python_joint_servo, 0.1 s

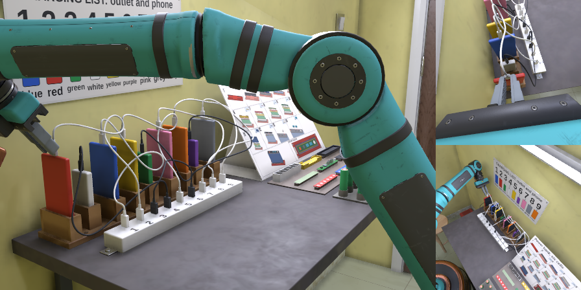R joints -40 27 64 -35 107 -66, 749 416 188, 13 -62 -78, -98 -19 0, 11. Base. Camera -55 753 384, 71 -67 -23, -69 -73 -1
arm.servo_j([-0.698, 0.472, 1.114, -0.618, 1.862, -1.153])
arm.gripper.move(0.011)
base.move(0.000, 0.000, 0.000)

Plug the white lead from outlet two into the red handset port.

arm.servo_j([-0.693, 0.475, 1.105, -0.602, 1.871, -1.157])
arm.gripper.move(0.030)
